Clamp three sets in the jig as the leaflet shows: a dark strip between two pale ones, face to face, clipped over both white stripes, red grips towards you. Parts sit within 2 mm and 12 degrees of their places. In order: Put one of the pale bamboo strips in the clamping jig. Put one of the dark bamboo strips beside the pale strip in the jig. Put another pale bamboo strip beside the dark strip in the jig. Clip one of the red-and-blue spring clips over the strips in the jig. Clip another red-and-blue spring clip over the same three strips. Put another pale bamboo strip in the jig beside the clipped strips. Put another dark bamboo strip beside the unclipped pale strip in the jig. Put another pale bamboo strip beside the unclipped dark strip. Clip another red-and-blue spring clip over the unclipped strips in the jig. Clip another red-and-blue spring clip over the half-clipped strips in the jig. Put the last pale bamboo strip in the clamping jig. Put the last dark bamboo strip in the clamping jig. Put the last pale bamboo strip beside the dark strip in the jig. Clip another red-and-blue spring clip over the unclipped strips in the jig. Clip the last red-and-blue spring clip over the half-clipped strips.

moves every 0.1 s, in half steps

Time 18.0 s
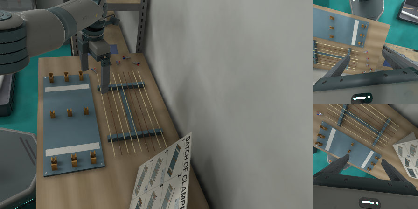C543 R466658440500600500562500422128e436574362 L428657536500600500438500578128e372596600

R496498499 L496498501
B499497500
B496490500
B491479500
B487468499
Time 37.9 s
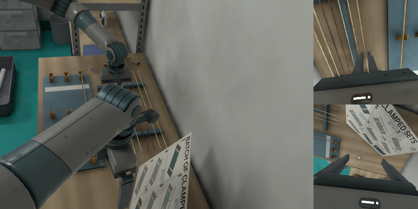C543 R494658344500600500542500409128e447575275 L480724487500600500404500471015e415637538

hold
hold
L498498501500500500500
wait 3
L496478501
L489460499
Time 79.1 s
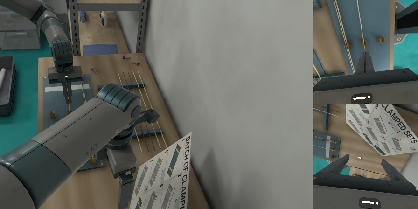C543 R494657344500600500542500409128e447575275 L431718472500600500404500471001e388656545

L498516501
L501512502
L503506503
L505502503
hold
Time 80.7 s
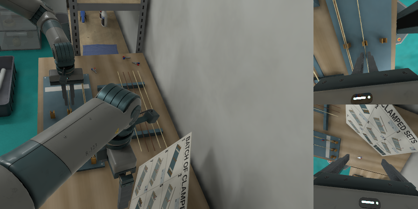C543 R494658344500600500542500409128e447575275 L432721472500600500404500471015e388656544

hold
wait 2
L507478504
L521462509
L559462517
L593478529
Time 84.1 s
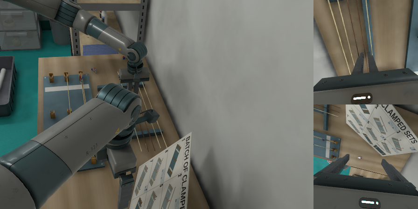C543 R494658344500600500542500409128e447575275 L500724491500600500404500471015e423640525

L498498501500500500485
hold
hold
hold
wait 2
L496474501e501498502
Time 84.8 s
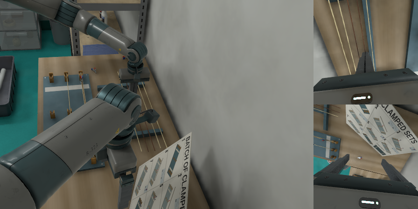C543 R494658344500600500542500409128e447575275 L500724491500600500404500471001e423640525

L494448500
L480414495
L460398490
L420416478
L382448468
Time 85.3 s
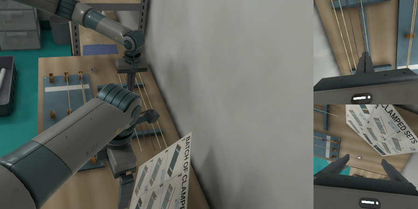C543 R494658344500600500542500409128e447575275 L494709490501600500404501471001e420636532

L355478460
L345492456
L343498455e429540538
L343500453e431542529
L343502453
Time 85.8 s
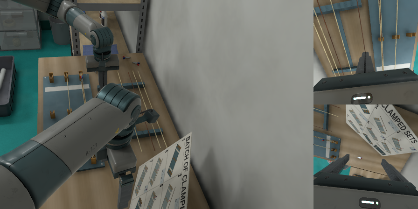C543 R494657344500600500542500409128e447575275 L467706482501600501404501471001e405643543

L343504455
L345514456
L356526458
L392548469
L437560482
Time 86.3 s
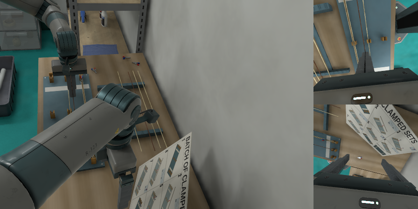C543 R494657344500600500542500409128e447575275 L434710472501600500404501471001e392652546

L471554493
L489534499
L494516500
hold
L498500501
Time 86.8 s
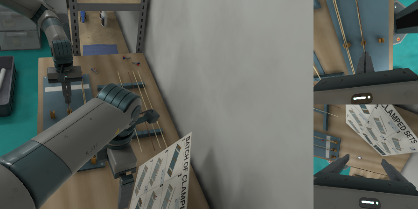C543 R494658344500600500542500409128e447575275 L430718471500600500404500471001e389655545

hold
hold
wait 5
L498504501
L498512501
L498516501
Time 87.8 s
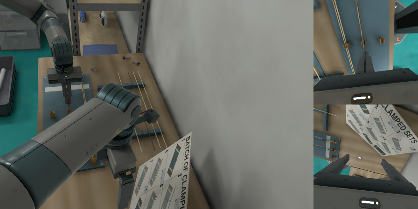C543 R494658344500600500542500409128e447575275 L431719471500600500404500471001e389655545

L498516501
L502510501
L505506503
hold
hold
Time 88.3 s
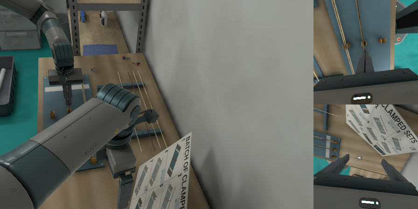C543 R494657344500600500542500409128e447575275 L431720471499600500404499471001e389656544

hold
L498500501500500500500
hold
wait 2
L498498501
hold
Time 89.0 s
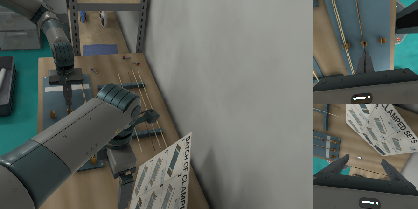C543 R494658344500600500542500409128e447575275 L431720471499600500404499471001e389656544

hold
hold
L498498501500500500514
hold
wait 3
L510480506499500498500
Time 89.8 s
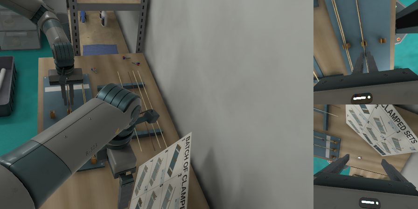C543 R494658344500600500542500409128e447575275 L431720471499600500404499471015e389656544

L528464511
L568466523
L604482534499500498500
L635496547
L650500551
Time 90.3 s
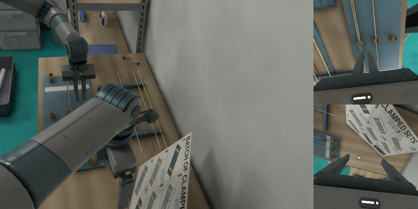C543 R494657344500600500542500409128e447575275 L447716476500600500404500471015e396650544

L655500554
L657500553
L655502554
L651504553
L628508544
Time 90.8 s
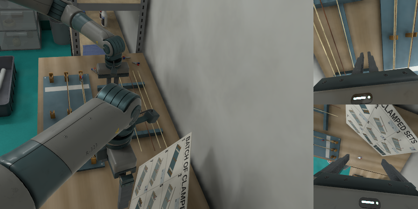C543 R494658344500600500542500409128e447575275 L480717487499600500404499471015e412642537

L598512534
L555516520
L523514510
L505510505501500498500
hold
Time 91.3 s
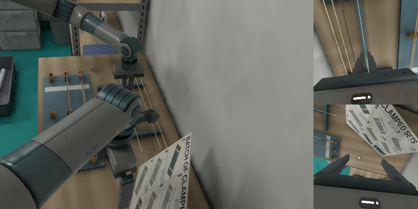C543 R494658344500600500542500409128e447575275 L493720491500600500404500471015e418640531

hold
hold
hold
L496508499
L494516500
L494520500
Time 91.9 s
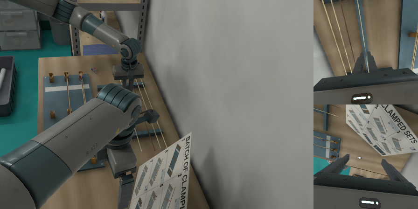C543 R494658344500600500542500409128e447575275 L493721491500600500404500471015e418640531

L496518501
hold
L498506501
hold
hold
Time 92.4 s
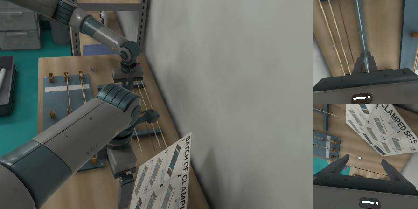C543 R494658344500600500542500409128e447575275 L493724491500600500404500471015e418642530

hold
L498498501500500500485
hold
hold
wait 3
L496476501
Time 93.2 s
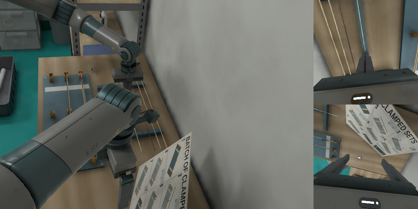C543 R494658344500600500542500409128e447575275 L493724491500600500404500471001e418642530

L494450502e501488510
L485418498
L469402492
L432416479
L396444468
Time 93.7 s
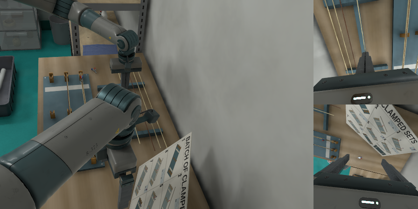C543 R494658344500600500542500409128e447575275 L490711490500600500404500471001e416638536

L369474459
L360490455
L355498454
L355500454
L355502454
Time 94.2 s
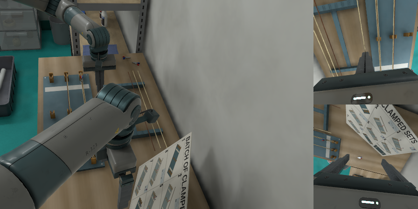C543 R494657344500600500542500409128e447575275 L461706481501600500404501471001e404642545

L357504453e445542511
L360516455
L371532458
L405550471
L446560483
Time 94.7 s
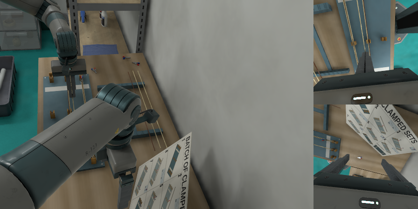C543 R494657344500600500542500409128e447575275 L434711472501600500404501471001e392652546

L476550494
L491532498
hold
hold
hold
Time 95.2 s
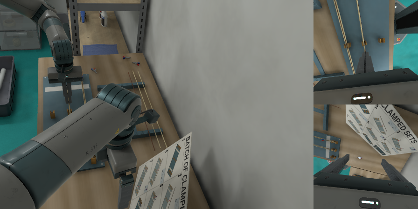C543 R494658344500600500542500409128e447575275 L431717471500600500404500471001e389655545

hold
L498506501
L498512501
L498516501
L498514501
hold
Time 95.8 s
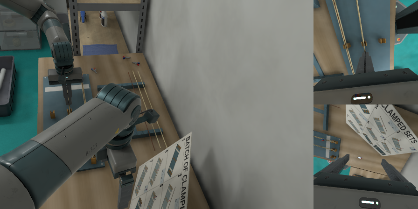C543 R494658344500600500542500409128e447575275 L431720471500600500404500471001e389655545

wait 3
L496498501
L496496501
L494496500
L493498498
L491500498
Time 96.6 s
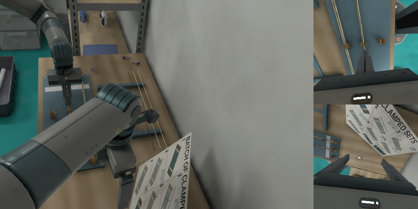C543 R494658344500600500542500409128e447575275 L431720471500600500404500471001e389656545

hold
L494500500
L494502500
L496502501
hold
L496502501
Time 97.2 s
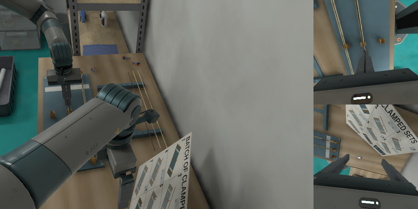C543 R494658344500600500542500409128e447575275 L430720471500600500404500471001e388656545

hold
hold
L496502501500500500514
hold
hold
hold
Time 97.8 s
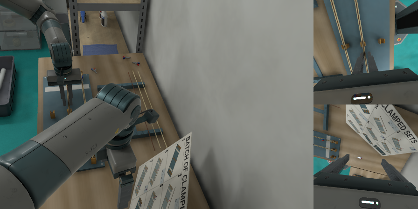C543 R494657344500600500542500409128e447575275 L430721471500600500404500471015e388656545

hold
hold
L499474502
L500450508500498500500
L506428538500496500500
L513426573500492500515
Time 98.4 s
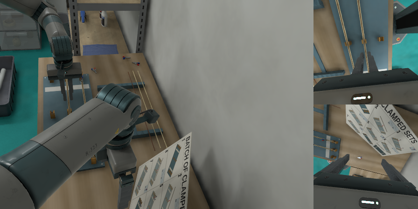C543 R494658344500600500542500409128e447575275 L431714472500600500404500470015e389653547

L522446612500488500500
L529470639500486500500
L533490655500486500500
L534496659500484500500
L535498660500484500500
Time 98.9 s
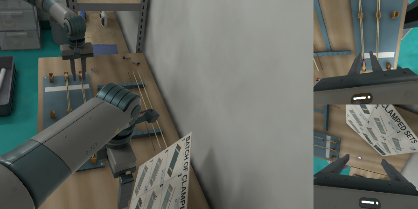C543 R494657344500600500542500409128e447575275 L438708503500600500408500460030e379641562

L535498660500484500500
L533498661499484498500
L532504657501484498500
L531530645501486498500
L527558625502488499500
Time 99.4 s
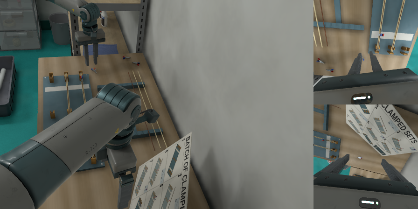C543 R494657344500600500542500409128e447575275 L446710536500600499413500450030e369632570

L516580585
L508582545502496499500
L500564515
L497538503
hold
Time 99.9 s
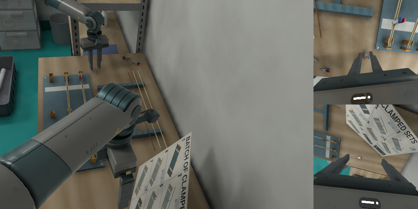C543 R494657344500600500542500409128e447575275 L447724544500600500415500448030e368635568

L498504499
hold
hold
hold
L498514499
L498526499
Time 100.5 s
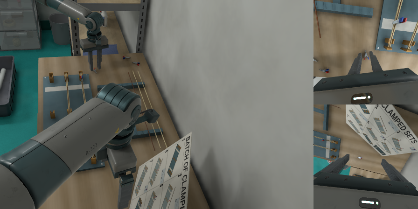C543 R494657344500600500542500409128e447575275 L447725544500600500415500448030e368636568

L498534499
L500530500
L498520501
L499512502
L498504501499502498500
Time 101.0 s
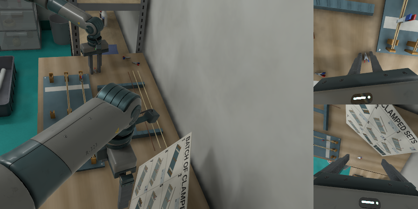C543 R494657344500600500542500409128e447575275 L447730544500600500415500448030e369638567

hold
hold
L498500501500500500477
hold
hold
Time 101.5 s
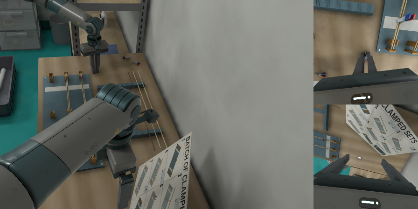C543 R494657344500600500542500409128e447575275 L447730544500600500414500449011e369639567

hold
L498500501
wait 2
L498476501
L492452500500498500500
L466426503500486500500
L431420504500472500500
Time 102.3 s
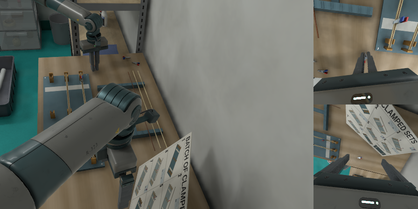C543 R495658344500600500542500409128e447575275 L446724544500600500415500447011e367636569

L389440505500456500500
L360468504498444501500
L344494506498438501500
L348510505498438501500
L383532504498452501500
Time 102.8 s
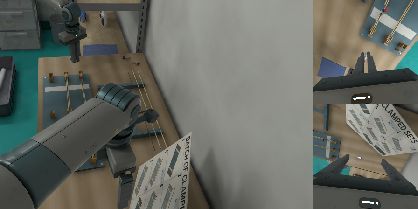C543 R494657344500600500542500409128e447575275 L422717545501600500438501422011e342628575

L426550501498470501500
L465548501
L487532499501494502500
L496514501
hold
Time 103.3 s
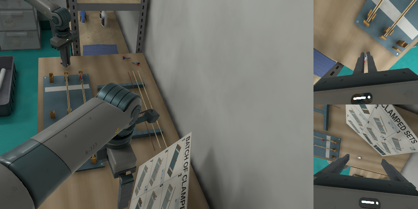C543 R494657344500600500542500409128e447575275 L410725546500600500453500412011e336629575

hold
hold
hold
hold
L500506500
L500512500
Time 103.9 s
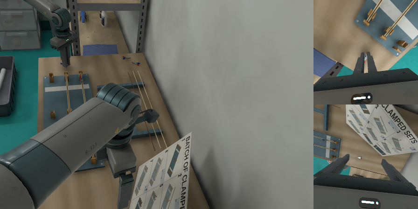C543 R494657344500600500542500409128e447575275 L410726546500600500453500412011e336629574

L498518499
L498520499
L498518499
L498516501
hold
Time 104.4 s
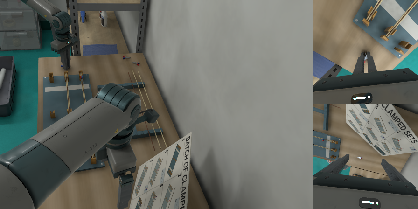C543 R494657344500600500542500409128e447575275 L410730545500600500453500412011e336631574

L498506501
hold
hold
L498500501499500498519
hold
hold
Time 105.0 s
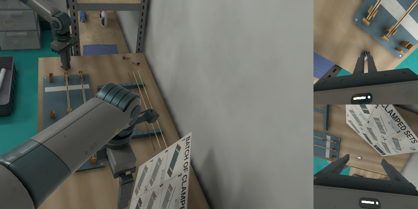C543 R494657344500600500542500409128e447575275 L410730545500600500453500412011e336631573

L498500501500500500500
hold
hold
hold
hold
L498476501499500498500
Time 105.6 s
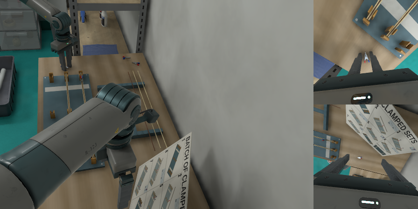C543 R494657344500600500542500409128e447575275 L410730545500600500453500412030e336631573

L496454501497500495500
L491434505487500476500
L481430507478500458506
L474442511471500446500
L472454512467502438500
